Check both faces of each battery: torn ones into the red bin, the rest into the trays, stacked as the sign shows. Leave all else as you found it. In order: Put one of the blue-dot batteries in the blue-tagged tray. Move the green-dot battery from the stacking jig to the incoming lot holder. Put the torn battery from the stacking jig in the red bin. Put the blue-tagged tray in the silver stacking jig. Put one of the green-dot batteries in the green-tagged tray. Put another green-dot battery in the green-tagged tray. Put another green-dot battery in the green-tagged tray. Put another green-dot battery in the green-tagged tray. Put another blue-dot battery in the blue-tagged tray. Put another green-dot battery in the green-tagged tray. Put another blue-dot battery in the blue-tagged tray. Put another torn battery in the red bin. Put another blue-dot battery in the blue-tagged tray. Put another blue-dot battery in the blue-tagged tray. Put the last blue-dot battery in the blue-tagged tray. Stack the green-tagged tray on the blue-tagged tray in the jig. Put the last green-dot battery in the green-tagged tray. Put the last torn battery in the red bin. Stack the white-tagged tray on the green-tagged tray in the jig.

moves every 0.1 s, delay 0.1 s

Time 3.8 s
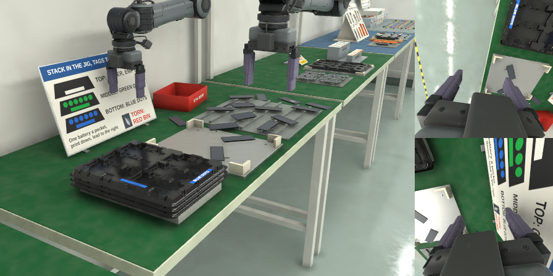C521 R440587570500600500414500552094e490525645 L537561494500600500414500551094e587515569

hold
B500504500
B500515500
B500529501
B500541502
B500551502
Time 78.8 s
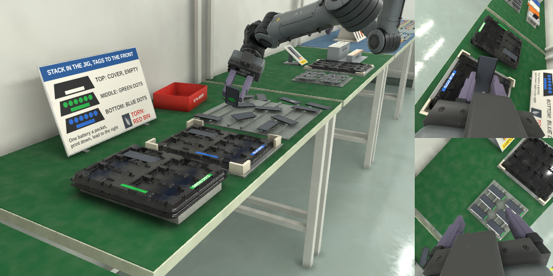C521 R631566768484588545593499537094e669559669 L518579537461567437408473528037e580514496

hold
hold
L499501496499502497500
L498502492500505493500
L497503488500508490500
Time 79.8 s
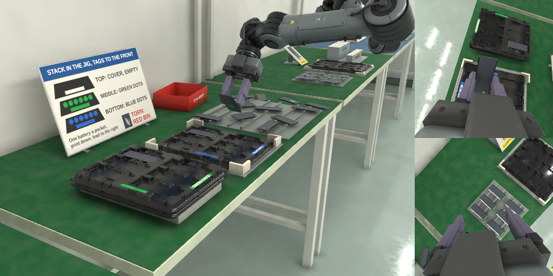C521 R631565768484588545593498537094e669559669 L516581526468578446414500552037e607525505

L495503483501513488500
L496504484501514488500
L496504484501514489500
L495503483501514489500
L495504483501515489500
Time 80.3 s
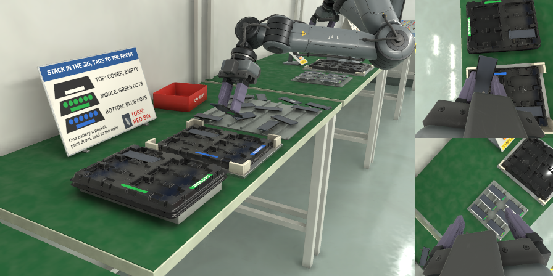C521 R631566768484588545593498537094e669559669 L514584517473586456433516572037e617547537

L494504483501515489500
L492504482501515490500
L490505481502515490500
L490506481502515490500
L489506481502515491500
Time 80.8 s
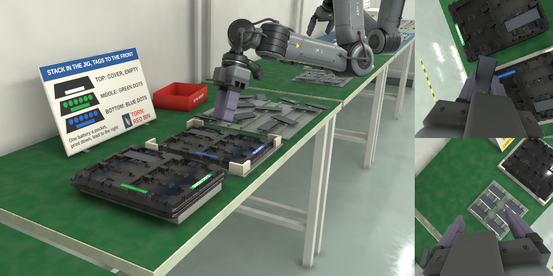C521 R630565769484588545593498537094e669559669 L509587507480592467460523589037e598558559

L487507480503515491500
L486507479503515491500
L484507479503516492500
L484509479503516493500
L483510479504516493500
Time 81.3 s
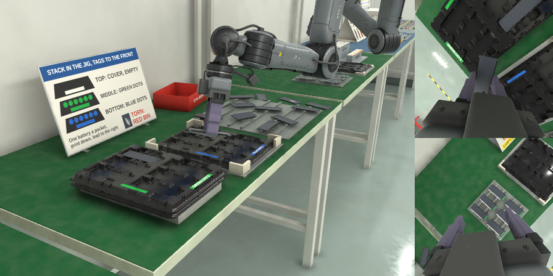C521 R630565768484588545593499537094e669559669 L502591497486596477489521597037e581557559

L481509478504516493500
L480509478504516494500
L480510478504516494500
L481510478505516495500
L480510478505516495500
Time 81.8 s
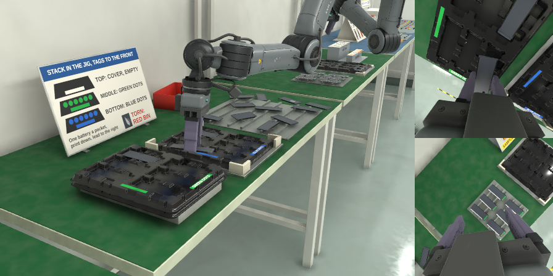C521 R631565768484588545593499537094e669559669 L491597485494599489523512597037e564551545

L480510479505516495500
L481509480505515496500
L486507484504512498500
L491506489503508499500
L496504495502504499500
